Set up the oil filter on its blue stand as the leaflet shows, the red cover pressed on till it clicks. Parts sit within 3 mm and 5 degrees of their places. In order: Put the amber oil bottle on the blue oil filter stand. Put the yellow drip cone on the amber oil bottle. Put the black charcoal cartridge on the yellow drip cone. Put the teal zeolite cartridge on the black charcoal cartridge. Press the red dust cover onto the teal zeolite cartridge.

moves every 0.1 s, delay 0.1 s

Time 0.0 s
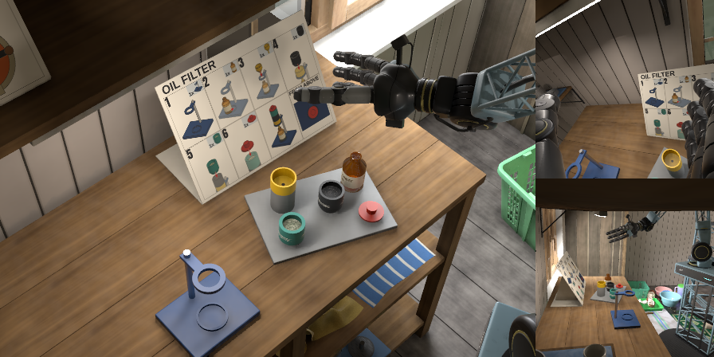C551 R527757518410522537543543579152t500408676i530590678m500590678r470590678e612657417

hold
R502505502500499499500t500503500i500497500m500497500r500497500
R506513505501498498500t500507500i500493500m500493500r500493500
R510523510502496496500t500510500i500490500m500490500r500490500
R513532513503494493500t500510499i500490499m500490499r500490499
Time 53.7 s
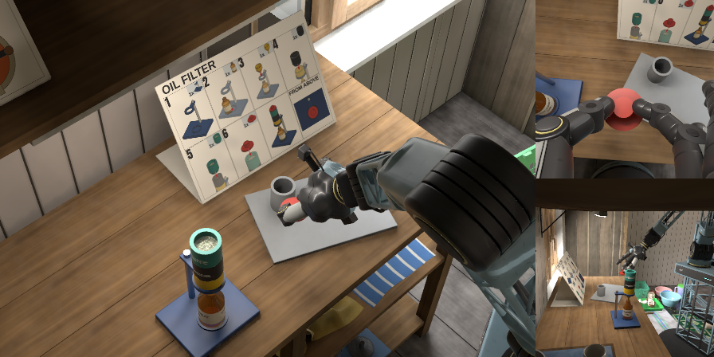C551 R514809489456579543570500572020t500476675i530599675m500519677r470599675e557671383

R473473472500492500500
R476475475499492500500e550481510
R479478477499493500500e540487509
R480481478500495500500e532491507
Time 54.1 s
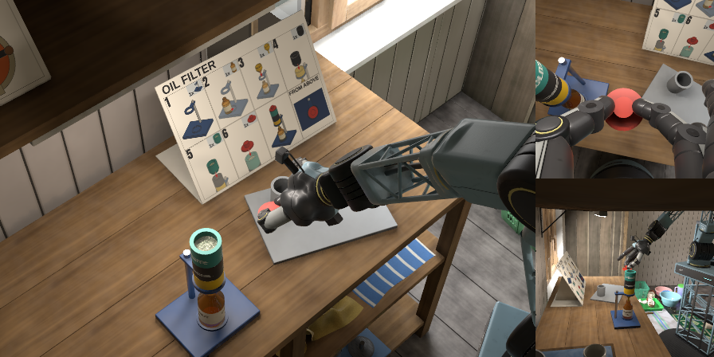C551 R504798477451579537561500579020t500476675i530599675m500519677r470599675e580661384

R482481480500496501500e524494502
R483482482499496501500e516497495
R483483482500497500500e509499488
R484484483500497500500e504501482
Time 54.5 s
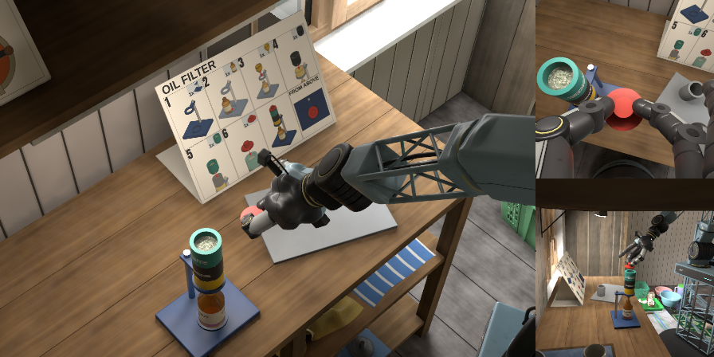C551 R496791469449579534556501583020t500476675i530599675m500519677r470599675e590658385

R486484483e502502479
R487485485e499504477
R489488488e497505478
R493494493e497503487
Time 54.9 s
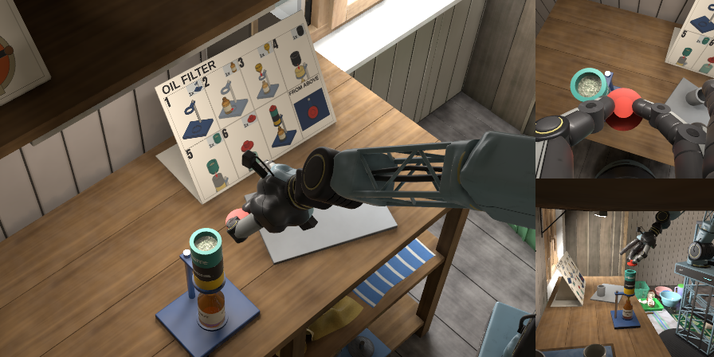C551 R490784463448579534555500584020t500476675i530599675m500519677r470599675e591659375

hold
hold
hold
R493500497
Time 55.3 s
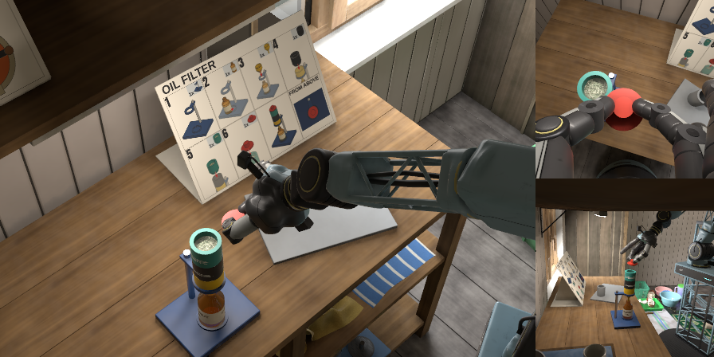C551 R489784462448579534555500584020t500476675i530599675m500519677r470599675e590660372

R485501494
R477502492
R474502491499500500500
R475502492
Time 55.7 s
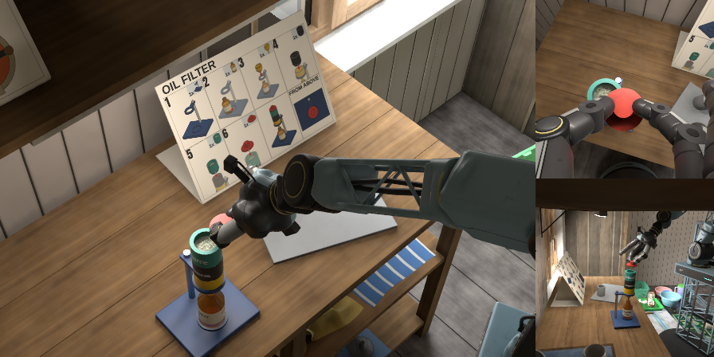C551 R482784459448579533555501584020t500476675i530599675m500519677r470599675e585662369

R480504493
R488507496500499501500
R495509498
R500509501
